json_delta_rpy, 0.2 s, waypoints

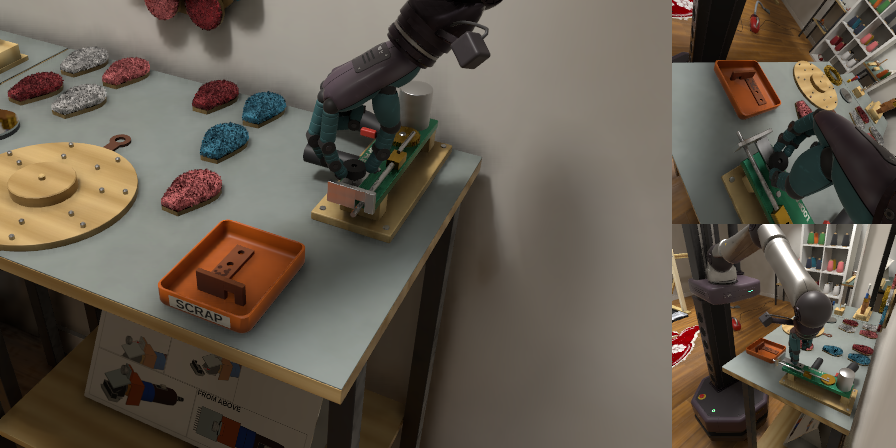R 598 -79 79, 0 0 -100, -71 70 0, 21, tips 15 27 124, 24 62 125, 7 64 126, -10 41 66, -22 39 59. Base. Camera 24 -483 519, 64 48 -60, 62 -79 4

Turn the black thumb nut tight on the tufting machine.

{"arm": {"position": {"x": 1.0, "y": -0.2, "z": 0.4}, "rotation": {"roll": 0.4, "pitch": 0.3, "yaw": -34.4}, "grip": 0.04, "thumb": {"thumb_x": 1.0, "thumb_y": 15.6, "thumb_z": -4.0}, "index": {"index_x": -1.0, "index_y": -6.5, "index_z": -1.9}, "middle": {"middle_x": -1.1, "middle_y": -8.1, "middle_z": -2.9}, "ring": {"ring_x": 0.0, "ring_y": 0.0, "ring_z": -2.5}, "little": {"little_x": 1.0, "little_y": 0.0, "little_z": -2.0}}}
